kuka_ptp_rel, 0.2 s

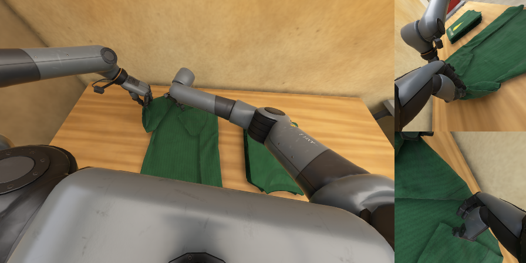R joints 62 2 -70 63 47 -64 36, 561 174 60, -21 -16 -97, 76 59 -26, 31, tips 17 23 123, 26 70 124, 6 71 124, -15 70 121. L joints 62 95 -78 113 125 -51 -65, 475 317 157, -1 8 -100, -17 98 8, 0, tips 16 -39 124, 24 -51 125, 6 -50 125, -13 -48 121. Torso joints 708. Base. Head 9 62. Camera 114 11 643, 46 7 -88, 16 -99 0

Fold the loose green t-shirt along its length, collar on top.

R: PTP_REL {A1 -0.80, A2 2.42, A3 0.57, A4 4.69, A5 -2.04, A6 -0.16, A7 1.73}
R: GRIP(30.7)
L: PTP_REL {A1 -0.03, A2 0.01, A3 0.01, A4 -0.08, A5 0.09, A6 -0.03, A7 -0.13}
